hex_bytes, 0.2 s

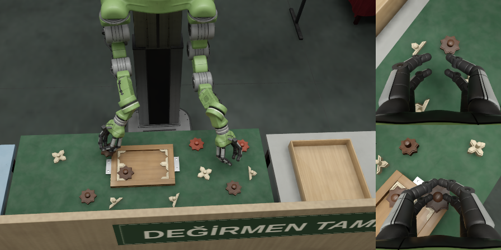R -300 1581 957, -46 79 -41, -67 -1 74, 0, tips 18 -7 146, 18 6 146, -18 16 147, -18 -19 147. L 284 1578 905, 35 79 -51, -83 1 -56, 27, tips 18 22 146, 18 -22 146, -18 -22 146, -18 22 146. Base. Camera 1674, 4 82 57, 100 -5 0

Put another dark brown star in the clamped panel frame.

6F163E77B8EE7F86CCFFF800800800800800800800800800800800800800800800800800800C7A800800800800800800800800800800800800800800800
